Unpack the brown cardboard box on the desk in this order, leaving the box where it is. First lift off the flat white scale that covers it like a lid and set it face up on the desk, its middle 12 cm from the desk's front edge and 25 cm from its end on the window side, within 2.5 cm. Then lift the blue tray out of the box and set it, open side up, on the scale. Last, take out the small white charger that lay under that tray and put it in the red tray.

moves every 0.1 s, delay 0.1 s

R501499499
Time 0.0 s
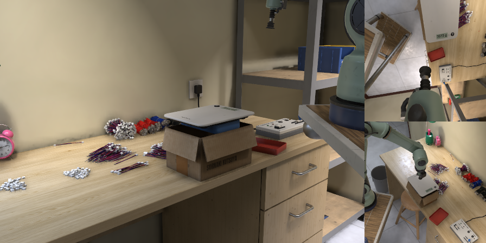C514 R560500496489599500430493571040e581393423

R499501499501498500500
R495504499502496501500
R491508499503491501500
R487512499505486501500
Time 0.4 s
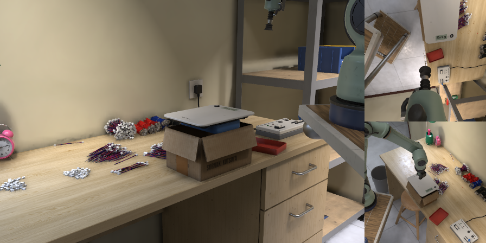C514 R559501496488599501427491568040e581394424

R486514498507484501500
R487513498507484501500
R488511499507484500500
R489511499507484500500
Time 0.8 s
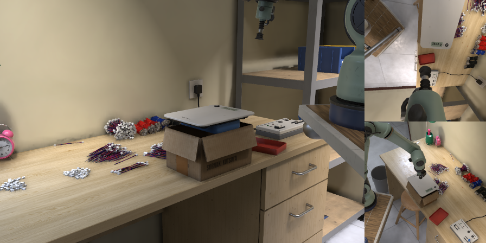C514 R553507496486599507413485547040e578394426

R490510498507483500500
R491510498507483499500
R491509499507484499500
R490509499507483499500
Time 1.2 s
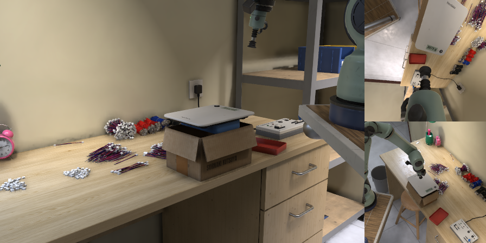C514 R547513496484598515403482518040e576395428

R491510499507483498500
R492509499507483498500
R492509498506483498500
R492509498506484498500
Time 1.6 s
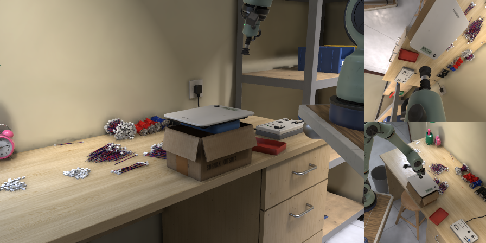C514 R543517496483597520401484494040e573396430

R492510499505483497500
R492510499505483497500
R492509499504483497500
R492509499504483497500
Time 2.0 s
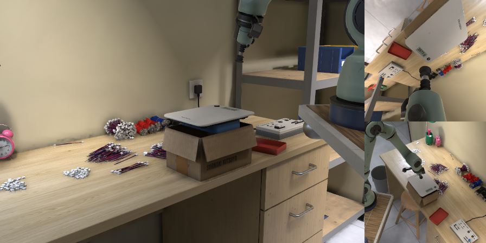C514 R539522495482596523406490467040e570397433

R492510499504483497500
R492510499503483496500
R492510499503482496500
R492510498503482497500
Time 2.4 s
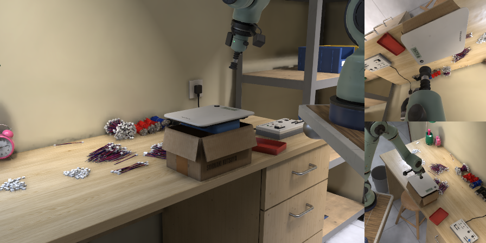C514 R535527495481596522420498440040e565400438

R492510498504483497500
R492511499504483497500
R491512499504483497500
R491512499504483497500
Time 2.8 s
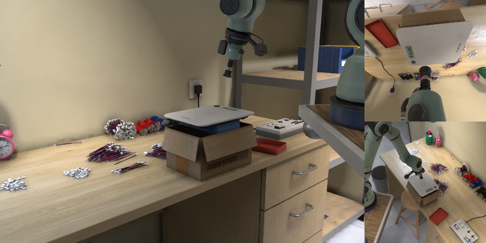C514 R531532495480595522436504423040e561402440

R490513499504483497500
R490514499503483497500
R489514499503483497500
R488515499504484497500
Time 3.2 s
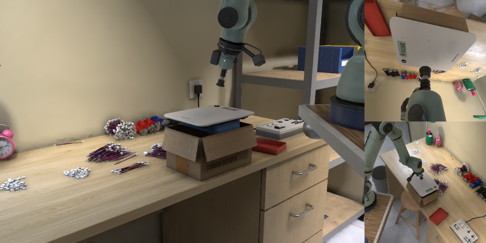C514 R526538495479595521459511410040e553406443

R490514498503487498500
R493510499502492499500
R497505500501496499500
hold
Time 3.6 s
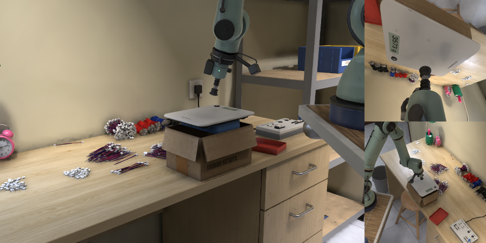C514 R522544495478595521475516405040e544411445

hold
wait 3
R501498498
hold
R502498499
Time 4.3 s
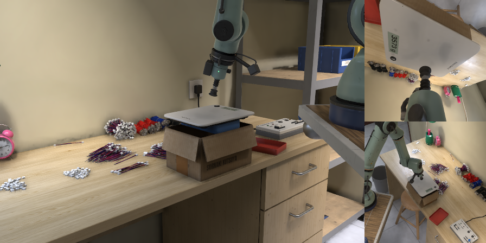C514 R522544495478595521475516404040e544411445

hold
hold
R500503500
R499508501498500498500
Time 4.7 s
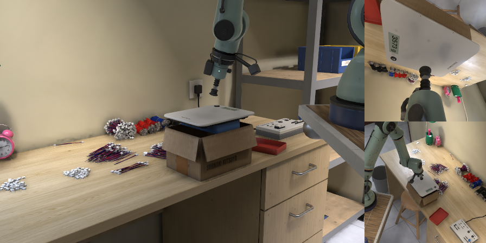C514 R522544495478595521475516404040e544411445

R498514502495500495500
R498519503493500493500
R498520502493500493500
R498519502495500495500
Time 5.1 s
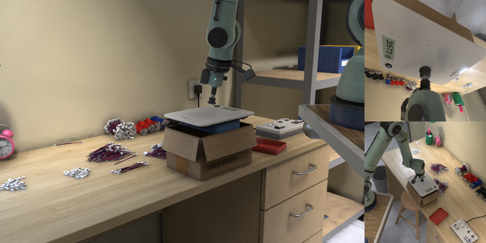C514 R521552496486598514476510403040e543415452

R499515501497500497500
R500511500
R500506500
R500503500
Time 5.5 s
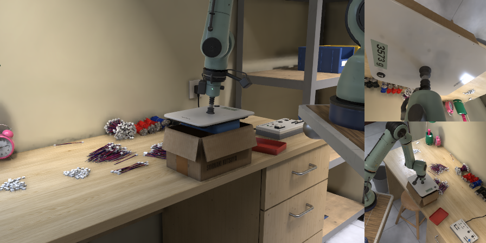C514 R520558497490599510477507403040e540422459

R501501499
R501500499
hold
R501500499500500500460
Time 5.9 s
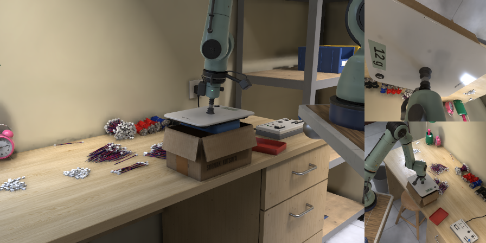C514 R520559497490599510477507403040e540422459

hold
R501499499
hold
hold
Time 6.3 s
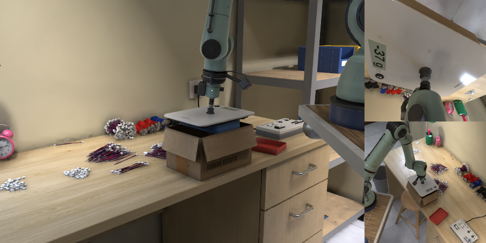C514 R520559497490599509477507403000e540422459

hold
hold
hold
hold
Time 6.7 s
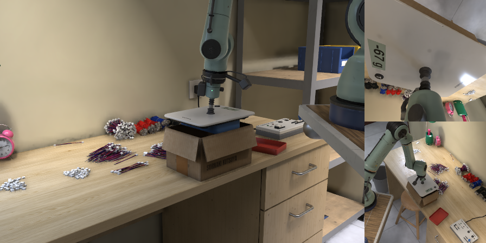C514 R520559497491599509477507403000e540422459

R501497500
R501494500
R500490499
R500486499
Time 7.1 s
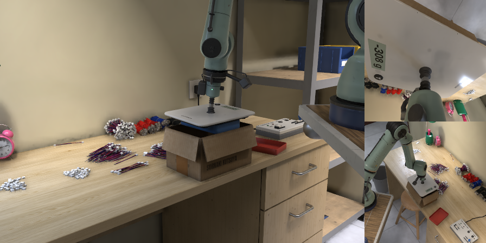C514 R520558497490599509477507403000e541421459

R501482500
R501478500
R501482499
R501488499
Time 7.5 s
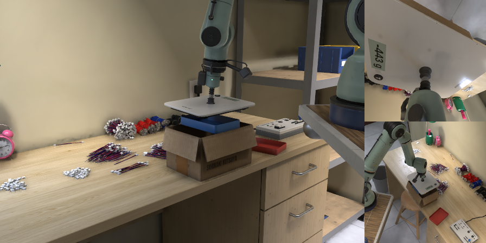C514 R520550497490599510477507403000e548416457

hold
hold
hold
hold
R497497497
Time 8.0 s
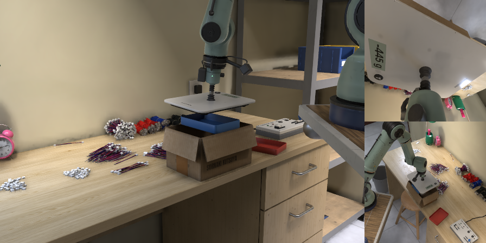C514 R520549497490599509477507403000e549415456

R493496495
R487495490e496498494
R482494486e492498490
R474496481e485500486
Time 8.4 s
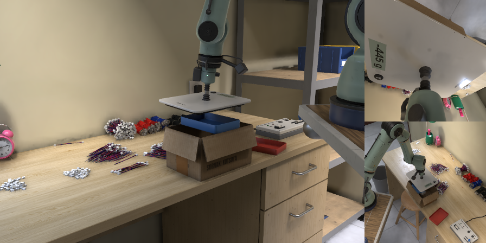C514 R516548494490599509477507403000e548415455

R467498477e480502484
R462502473e475505481
R459505470e471508480
R459508470e469511479
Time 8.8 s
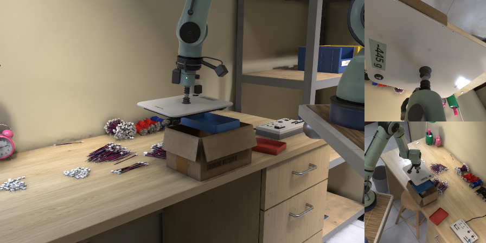C514 R498549482490599510477507403000e535417445

R460511471e469514480
R459514471e469517481
R460516472e470519481
R461517472e470521481
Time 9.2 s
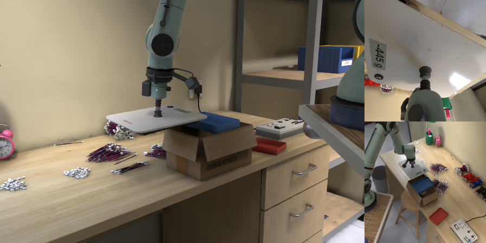C514 R482555470491599510477507403000e525422439

R461519472e471523482
R462521473e472525483
R463522474e474527483
R464523474e475528484
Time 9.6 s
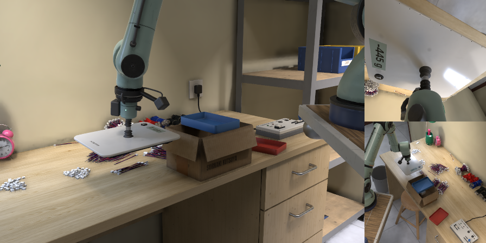C514 R464565458491599510477507403000e512433431

R465524475
R469524478
R473523480
R478522483
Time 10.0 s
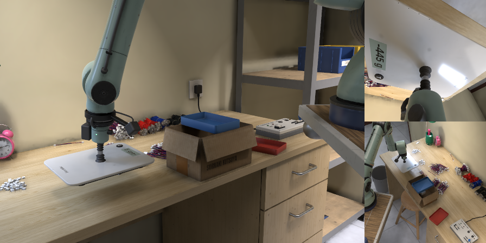C514 R449577448491599510477507403000e501446424

R482522487
R488521491
R493519495
R497515498
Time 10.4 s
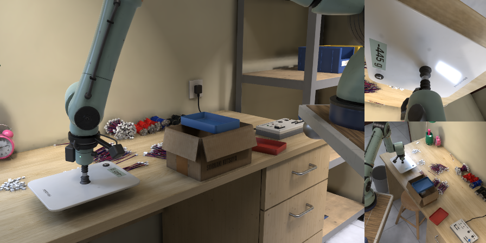C514 R442588443491599510477507403000e495457420

R499512499
R500507499
R501504499
hold
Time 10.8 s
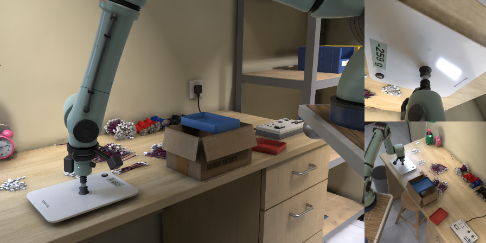C514 R441593443491599509477507403000e492464420

hold
R501500499501500501530
hold
hold
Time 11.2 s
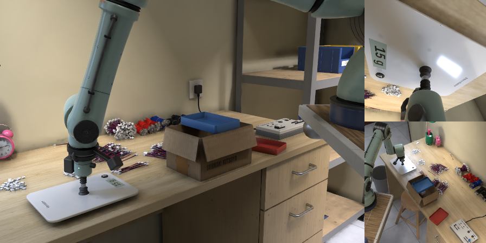C514 R441593443490599509477507403040e492464420

hold
hold
R501496500
R501492500
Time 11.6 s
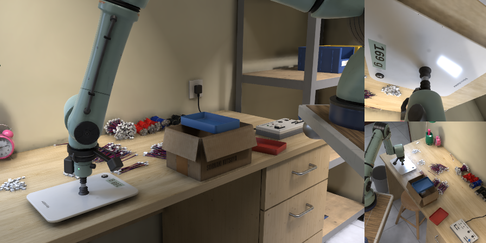C514 R441593442490599510477507403040e492463419

R502484501500501502500
R505477503499502504500
R513474508498505507500
R522473513498507510500
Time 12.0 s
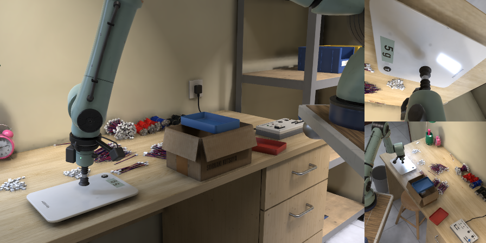C514 R443586444486599509474505404040e494458419

R529475517498508511500
R534478521497509512500
R538480524497511510500
R540481525497513506500
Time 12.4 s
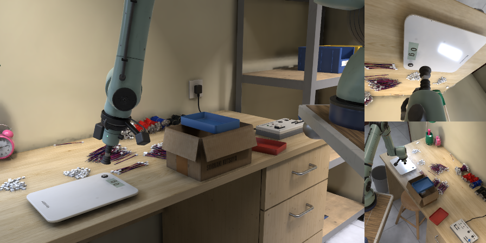C514 R456576452470595508461496408040e500445419

R541483525497514503500
R541484526497515501500
R541484526497515500500
R542484526497516499500
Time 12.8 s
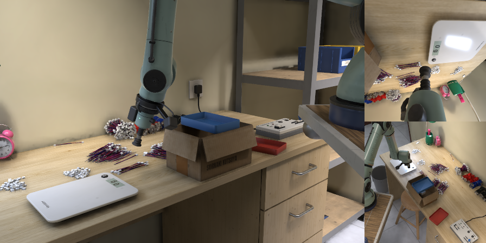C514 R474569463468594511442490419040e508436427

R542484525498516499500
R542485526498516500500e520484516
R542485526498515500500
R541485525498514500500
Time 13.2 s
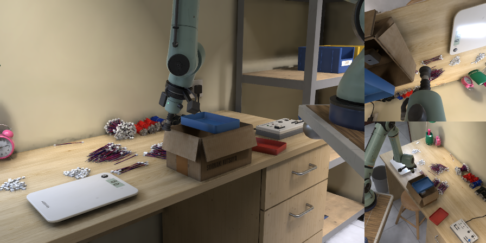C514 R494561477472595515423487438040e520426438

R541485525499514500500
R541486526500513500500
R538487524500511500500
R534488520500509499500
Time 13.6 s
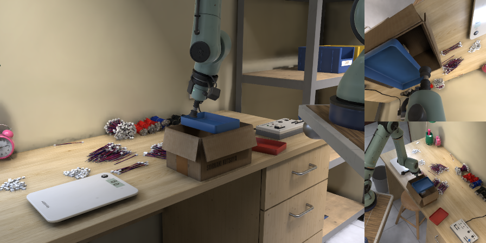C514 R512556488475595519412486454040e531420446

R528490516500506499500
R522492513501504500500
R515494508501503500500
R509496504
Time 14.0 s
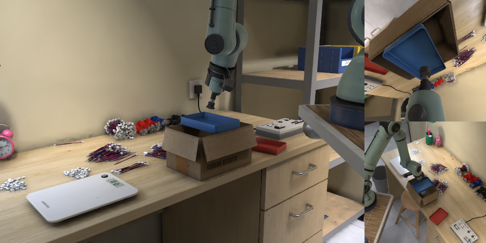C514 R521553494477595521409487461040e537418449

R505497502
hold
hold
hold
R499503500499500499500
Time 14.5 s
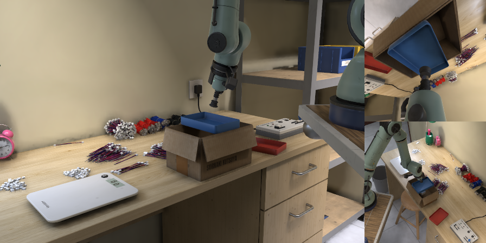C514 R522552495477595522409487461040e538417450

R498509502498500497500
R498516504495500495500
R497521504492500493500
R497522504493500492500
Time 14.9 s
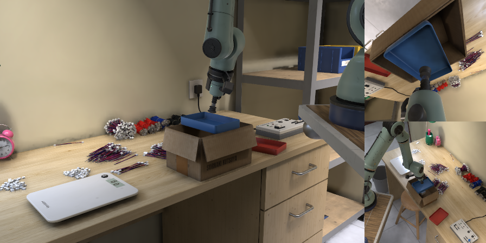C514 R521559496485598514408491462040e537422456

R498520502494500494500
R499516501496500496500
R500512501
R500507499
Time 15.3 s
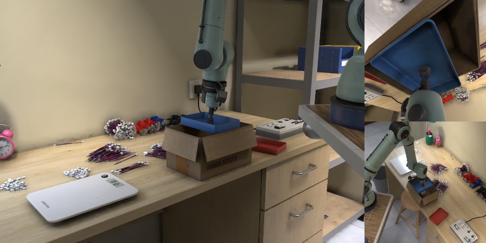C514 R520566497492599508407495462040e535428461

R500504499
hold
R501500499
R502500499500500500460
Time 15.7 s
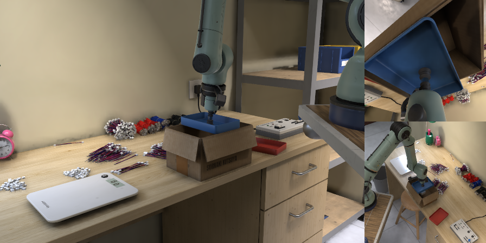C514 R520568498492599509407495462040e533430462

hold
hold
hold
hold
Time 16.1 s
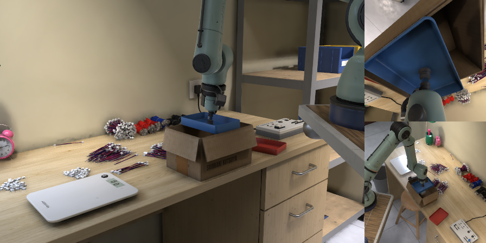C514 R520568498492599508407496462000e533430462

hold
hold
hold
R500499499
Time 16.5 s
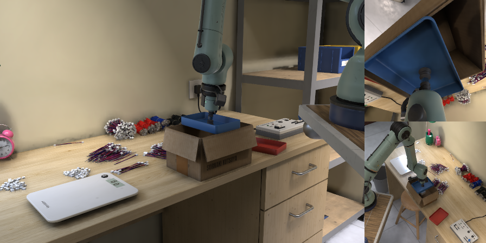C514 R520568497492599508407496462000e533430462

R500496499
R501493499
R501486499
R500481500
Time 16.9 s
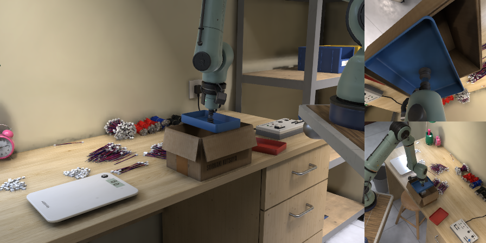C514 R520565497492599508407495462000e535427461

R501482500
R501486500
R500492500
hold
